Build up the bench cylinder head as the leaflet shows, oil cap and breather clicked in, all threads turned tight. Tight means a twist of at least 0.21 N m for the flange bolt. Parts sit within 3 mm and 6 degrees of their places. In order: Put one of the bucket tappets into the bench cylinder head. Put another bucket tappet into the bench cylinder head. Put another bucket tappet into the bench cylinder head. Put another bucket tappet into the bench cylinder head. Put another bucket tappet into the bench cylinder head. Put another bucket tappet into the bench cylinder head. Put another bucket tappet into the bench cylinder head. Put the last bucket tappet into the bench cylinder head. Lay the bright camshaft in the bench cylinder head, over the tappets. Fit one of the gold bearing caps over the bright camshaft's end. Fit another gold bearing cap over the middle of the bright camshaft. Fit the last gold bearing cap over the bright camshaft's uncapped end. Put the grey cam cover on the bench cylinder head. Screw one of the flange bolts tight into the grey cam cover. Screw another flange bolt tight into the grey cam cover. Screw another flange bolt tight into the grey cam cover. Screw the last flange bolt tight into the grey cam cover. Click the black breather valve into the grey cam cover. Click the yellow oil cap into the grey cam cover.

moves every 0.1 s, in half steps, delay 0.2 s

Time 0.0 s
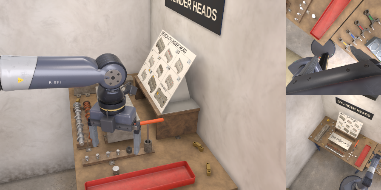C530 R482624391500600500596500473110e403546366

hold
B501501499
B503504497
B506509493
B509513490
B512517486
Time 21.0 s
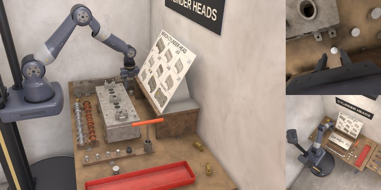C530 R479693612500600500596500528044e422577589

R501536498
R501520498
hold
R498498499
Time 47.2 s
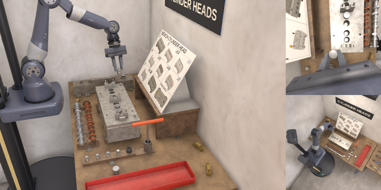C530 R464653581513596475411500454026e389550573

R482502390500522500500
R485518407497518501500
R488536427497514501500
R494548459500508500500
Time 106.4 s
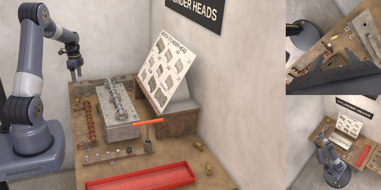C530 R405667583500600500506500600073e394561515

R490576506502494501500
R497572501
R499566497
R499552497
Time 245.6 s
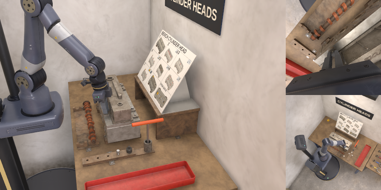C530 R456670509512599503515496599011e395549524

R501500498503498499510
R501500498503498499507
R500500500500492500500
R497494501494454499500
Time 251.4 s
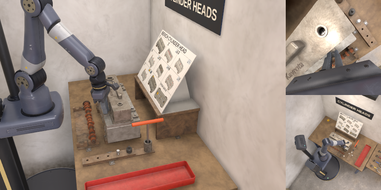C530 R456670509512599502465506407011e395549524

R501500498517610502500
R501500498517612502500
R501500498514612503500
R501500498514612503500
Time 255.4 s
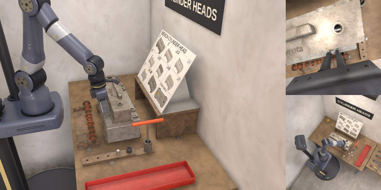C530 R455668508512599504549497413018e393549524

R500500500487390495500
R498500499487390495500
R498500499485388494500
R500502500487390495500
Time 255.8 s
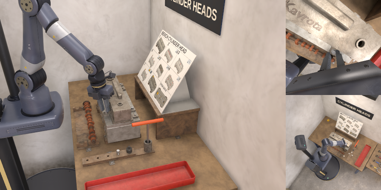C530 R455668508512599504597489480018e393549524

R504504502487388495500
R505508503487390495500
R504510502487392495500
R503508499488414496500
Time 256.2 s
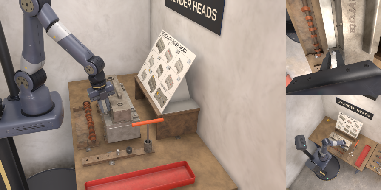C530 R456669509512599504579488560018e394549524

R503504499495456497500
hold
hold
R500500500500502500482
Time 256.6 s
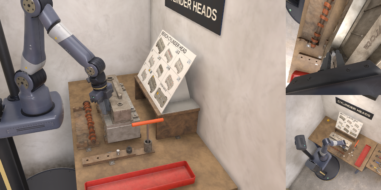C530 R456670508512599504550491586018e395549523

hold
hold
hold
R498500499502508501500
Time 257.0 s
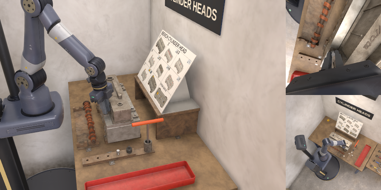C530 R456670509512599504551491586013e395549523

R498500499505546503500
R498502499510588503500
R498502499514608503500
R500502500514610503500
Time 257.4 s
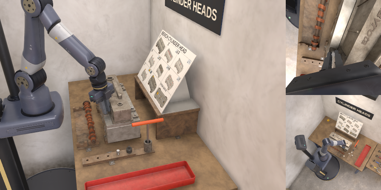C530 R456670509512599503582489556012e395549524

R500502500514612503500
R500502500514612503500
R500502500515612501500
R502502501515610501500
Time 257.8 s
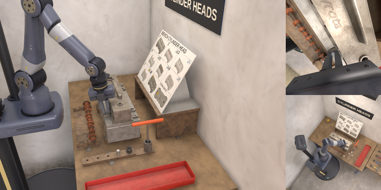C530 R456671508511599503598490485011e395550523

R502502501514612503500
R502502501514612503500
R502502501514610503500
R503502499514610503500
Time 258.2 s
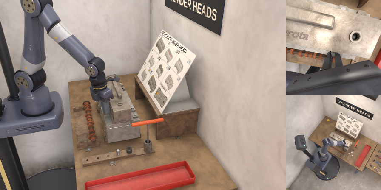C530 R456671509512599504545498411011e395549523

R503502499513610505500
R503502499513612505500
R503500499516612504500
R503500499517610502500
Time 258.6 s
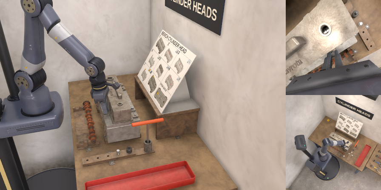C530 R456671509512599502474505404011e395549524

R504500497517612502500
R504500497515612501500
R502500496515612501500
R502502496515610501500
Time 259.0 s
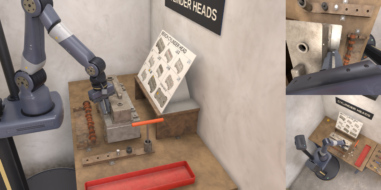C530 R456671509511599503411511456011e395550524

R502502496515612501500
R502502496513612502500
R500502496513610502500
R499502497513610502500
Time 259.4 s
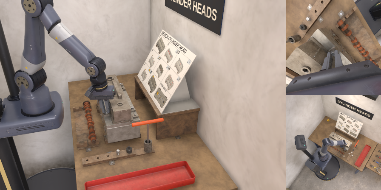C530 R456671509511599504408509537011e396550523

R499502497513610502500
R499502497513612505500
R499502497513612505500
R499502497513606505500
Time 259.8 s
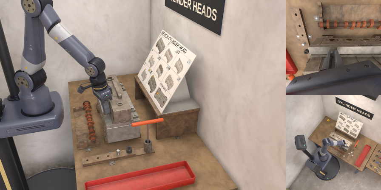C530 R456671509512599504465501594011e395550523

R498500499510564503500
R498500499504524502500
R498500499502504501500
hold
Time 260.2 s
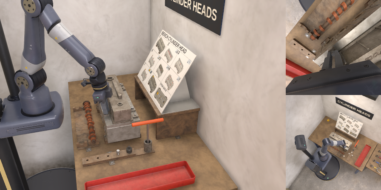C530 R456671509512599503515495599011e395549524

R498500499502500501510
R498500499502500501507
hold
hold
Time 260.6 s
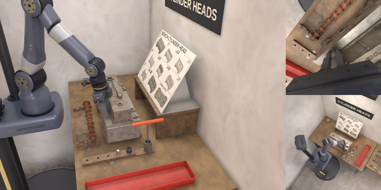C530 R456671509512599503515495599019e395550523

R500498500500492500500
R498494499495454497500
R496490498488412496500
R494488499487392495500
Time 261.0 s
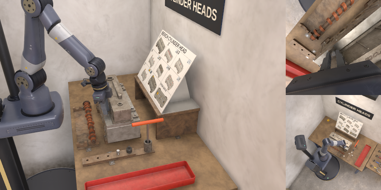C530 R456670508512599504500496600018e395549523

R494490499487390495500
R496494498487390495500
R498498499487388495500
R500500500487388495500
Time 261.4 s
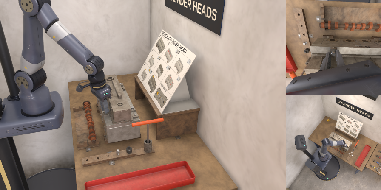C530 R455669508512599503428507569018e393549524

R500500500487388495500
R500500500486388497500
R498500499486388497500
R498500499487388495500
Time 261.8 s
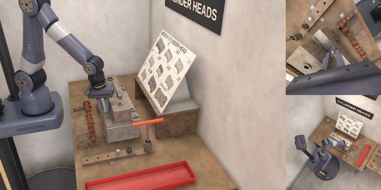C530 R455669508512599504401512492018e393549524

R500500500487390495500
R500498500487390495500
R500498500487388495500
R498500499487388495500
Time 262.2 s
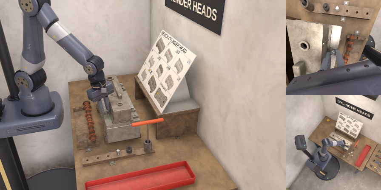C530 R455669508512599504441510420018e393549524

R498500499487390495500
R500500500487390495500
R500500500487390495500
R500500500487390495500
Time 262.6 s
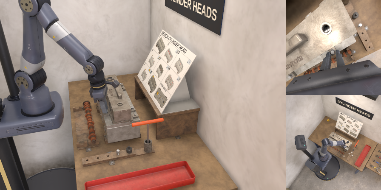C530 R455669508512599504521501402018e393549524

R500500500487388495500
R500498500485386494500
R498498499485388494500
R497500501487390495500
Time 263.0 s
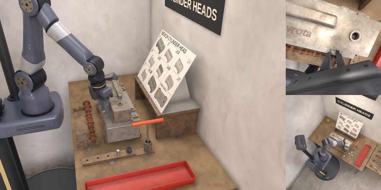C530 R455669508512599504586491450018e393549524

R500500500487390495500
R502502501487388495500
R504506502487390495500
R506510501485388494500
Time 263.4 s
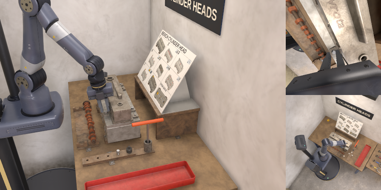C530 R455669508512599504594487531018e393549524

R504510500487396495500
R502506501492436498500
hold
hold
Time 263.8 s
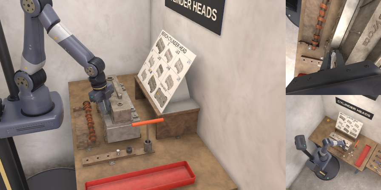C530 R456671508512599504552491585018e395550523

R500500500500500500500
hold
R500500500500500500482
hold
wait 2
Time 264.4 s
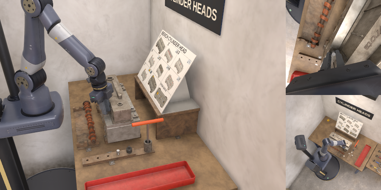C530 R456671509512599504550491586014e395550523

R500500500500508500500
R500502500506546501500
R500502500512588504500
R500502500514608503500
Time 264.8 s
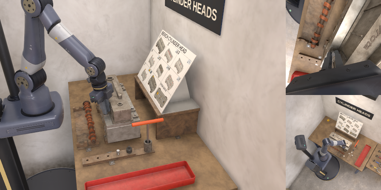C530 R456671509512599503556491583012e395550523

R500502500514610503500
R500502500514612503500
R500502500514614503500
R500502500514614503500
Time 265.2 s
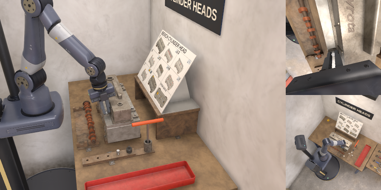C530 R456671509511599503598488518011e395550523

R500502500514612503500
R502502501513610502500
R502502501513612502500
R502502501514610503500
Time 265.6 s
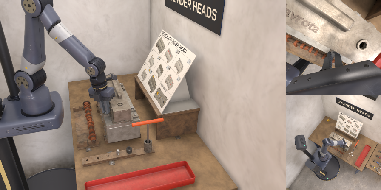C530 R456671509511599503578493438011e395550523

R503502499514610503500
R503502499514610503500
R503502499516612504500
R503502499516612504500
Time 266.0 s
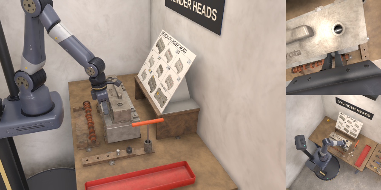C530 R456671509512599503507502400011e395549524

R503502499516612504500
R503502499517612502500
R501502498515610501500
R501502498515612501500
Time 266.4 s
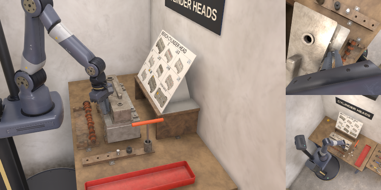C530 R456671509511599503431510429011e396550524

R501502498515612501500
R501502498515612501500
R501502498515612501500
R501502498514612503500
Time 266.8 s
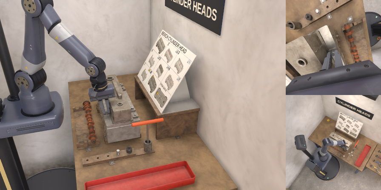C530 R456671509511599503401511505011e396550524

R499502497514610503500
R499502497513612502500
R499502497512604504500
R499502497507566504500
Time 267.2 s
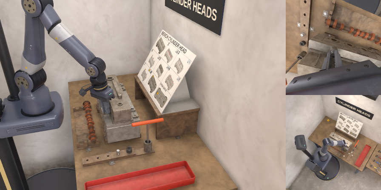C530 R456671509512599504437504577011e395550523

R499502497504524502500
hold
hold
R499502497500500500510
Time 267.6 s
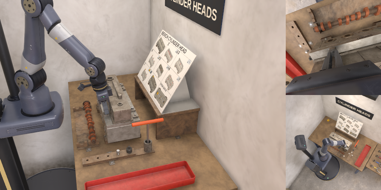C530 R456671509512599504472500596011e395550523

R499502497500500500507
hold
R500498500
R497496501498476499500
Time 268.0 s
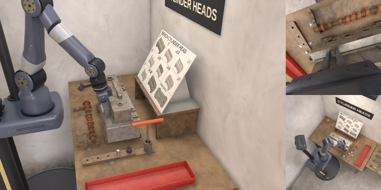C530 R456671508512599503472500596018e396550523

R497490501492434498500
R496488498488406496500
R495488497487398495500
R495492497488398496500
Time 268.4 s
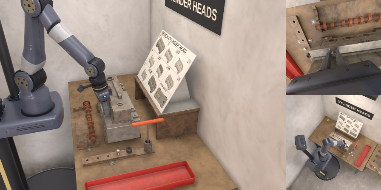C530 R456670509512599504443504582018e394549524

R496496500488396496500
R498500499488396496500
R500500500487396495500
R500500500487396495500
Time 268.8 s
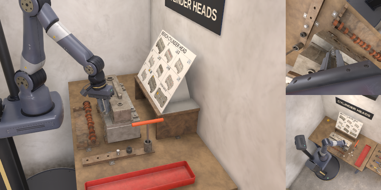C530 R455669508512599504402511519018e393549524

R499500502487396495500
R500500500488396496500
R500500500488398496500
R500500500488398496500
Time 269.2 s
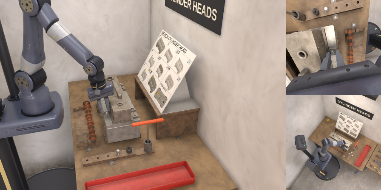C530 R455669508512599503419512443018e393549524

R502504501487398495500
R504508500487396495500
R504510500487396495500
R504508500490422497500
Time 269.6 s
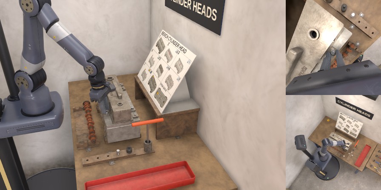C530 R456670508512599504483506402018e394549524

R502504501496462500500
hold
R497500501
hold
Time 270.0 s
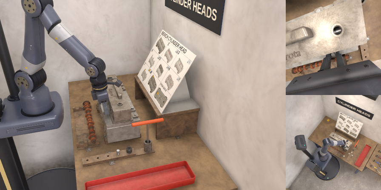C530 R456671509512599504528500404018e396550523

R498500499501500498482
hold
R500500500500500500500
hold
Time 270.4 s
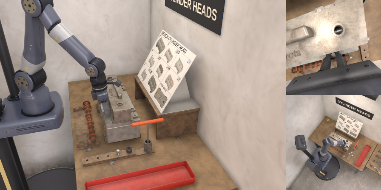C530 R456671509512599504528500404013e395550523

R501500498502524501500
R501500498507568504500
R501500498512598504500
R501500498516608504500
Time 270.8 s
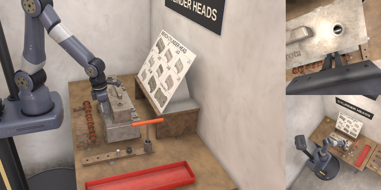C530 R456671509512599503515501401011e396550523

R501500498516610504500
R501500498516610504500
R500500500517610502500
R500500500515610501500
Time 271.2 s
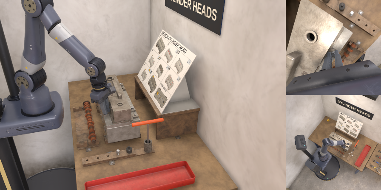C530 R456671509511599502440509421012e396550523

R501500498515612501500
R501500498515610501500
R501500498515608501500
R501500498515610501500
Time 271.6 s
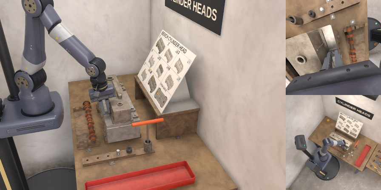C530 R456671509511599503401511491011e396550523

R501500498513610500500
R501500498511608501500
R501500498510600503500
R501500498510580503500
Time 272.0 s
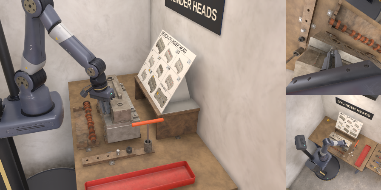C530 R456671509512599504427506568011e396550523

R501500498508560502500
R501500498504544500500
R501500498502530501500
R501500498502514501500
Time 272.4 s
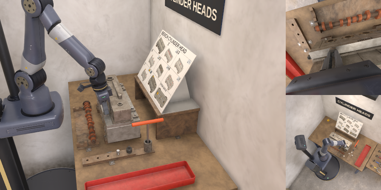C530 R456671509512599504473500596011e396550523

hold
hold
R501500498500502500510
R501500498500500500507
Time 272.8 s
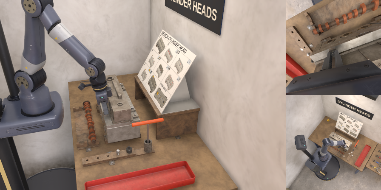C530 R456671509512599503482499598011e396550523

hold
hold
hold
hold
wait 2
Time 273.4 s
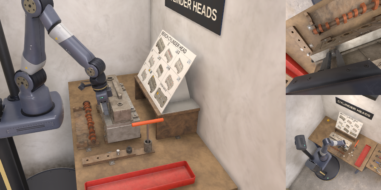C530 R456671508512599503482499598018e396550523

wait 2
R500486500
R496474498500498500500
R479472480500480500500
R458480458500458500500
R439496439499440502500
